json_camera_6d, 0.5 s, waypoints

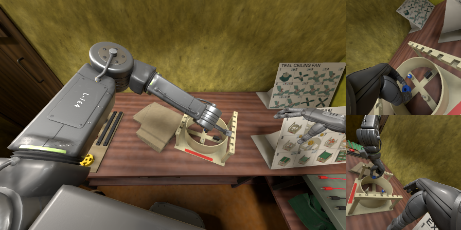R 388 45 405, -25 50 83, -45 -82 35, 81, tips 13 -10 103, 18 89 104, 3 90 105, -11 90 102, -24 88 86. L 159 62 559, -1 66 75, -45 67 -59, 8, tips 14 -24 104, 13 -51 105, 6 -37 53, -9 -36 47, -18 -35 43. Base. Head 14 49. Camera 1418, 0 -66 -75
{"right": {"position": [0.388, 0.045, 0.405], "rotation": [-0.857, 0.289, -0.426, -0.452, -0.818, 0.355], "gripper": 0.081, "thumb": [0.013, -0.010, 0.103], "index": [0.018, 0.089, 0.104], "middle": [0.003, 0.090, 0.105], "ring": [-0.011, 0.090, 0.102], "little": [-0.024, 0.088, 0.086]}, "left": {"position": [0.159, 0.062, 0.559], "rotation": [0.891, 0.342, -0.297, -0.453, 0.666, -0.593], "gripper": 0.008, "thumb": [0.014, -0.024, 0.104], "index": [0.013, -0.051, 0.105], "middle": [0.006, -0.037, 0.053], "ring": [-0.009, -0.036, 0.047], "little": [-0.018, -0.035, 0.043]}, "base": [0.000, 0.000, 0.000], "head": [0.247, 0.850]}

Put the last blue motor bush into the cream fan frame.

{"right": {"position": [0.387, 0.044, 0.406], "rotation": [-0.857, 0.290, -0.425, -0.452, -0.818, 0.355], "gripper": 0.081, "thumb": [0.013, -0.010, 0.103], "index": [0.018, 0.089, 0.104], "middle": [0.003, 0.090, 0.105], "ring": [-0.011, 0.090, 0.102], "little": [-0.024, 0.088, 0.086]}, "left": {"position": [0.161, 0.110, 0.615], "rotation": [0.836, 0.408, -0.368, -0.549, 0.629, -0.550], "gripper": 0.000, "thumb": [0.015, -0.036, 0.101], "index": [0.015, -0.040, 0.102], "middle": [0.006, -0.037, 0.054], "ring": [-0.009, -0.036, 0.047], "little": [-0.018, -0.034, 0.043]}, "base": [0.000, 0.000, 0.000], "head": [0.247, 0.850]}
